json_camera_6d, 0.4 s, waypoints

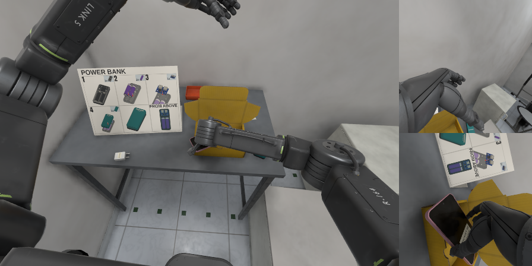R 40 17 686, 38 44 81, -42 -70 58, 45, tips 12 -1 104, 12 76 105, 6 38 52, -9 36 47, -18 35 43. L 63 -247 358, 77 56 29, -32 74 -59, 81, tips 13 10 103, 18 -89 104, 3 -89 105, -11 -90 102, -24 -88 86. Base. Head 7 50. Camera 1501, 0 -64 -77
{"right": {"position": [0.040, 0.017, 0.686], "rotation": [-0.823, 0.562, 0.081, -0.419, -0.698, 0.581], "gripper": 0.045, "thumb": [0.012, -0.001, 0.104], "index": [0.012, 0.076, 0.105], "middle": [0.006, 0.038, 0.052], "ring": [-0.009, 0.036, 0.047], "little": [-0.018, 0.035, 0.043]}, "left": {"position": [0.063, -0.247, 0.358], "rotation": [0.545, -0.362, -0.756, -0.323, 0.742, -0.588], "gripper": 0.081, "thumb": [0.013, 0.010, 0.103], "index": [0.018, -0.089, 0.104], "middle": [0.003, -0.089, 0.105], "ring": [-0.011, -0.090, 0.102], "little": [-0.024, -0.088, 0.086]}, "base": [0.000, 0.000, 0.000], "head": [0.119, 0.878]}

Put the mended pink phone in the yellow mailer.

{"right": {"position": [0.084, -0.006, 0.734], "rotation": [-0.894, 0.385, 0.230, -0.167, -0.762, 0.626], "gripper": 0.030, "thumb": [0.013, 0.018, 0.105], "index": [0.013, 0.057, 0.105], "middle": [0.006, 0.037, 0.053], "ring": [-0.009, 0.036, 0.046], "little": [-0.018, 0.035, 0.043]}, "left": {"position": [0.063, -0.247, 0.358], "rotation": [0.545, -0.362, -0.756, -0.324, 0.741, -0.588], "gripper": 0.081, "thumb": [0.013, 0.010, 0.103], "index": [0.018, -0.089, 0.104], "middle": [0.003, -0.089, 0.105], "ring": [-0.011, -0.090, 0.102], "little": [-0.024, -0.088, 0.086]}, "base": [0.000, 0.000, 0.000], "head": [0.118, 0.878]}
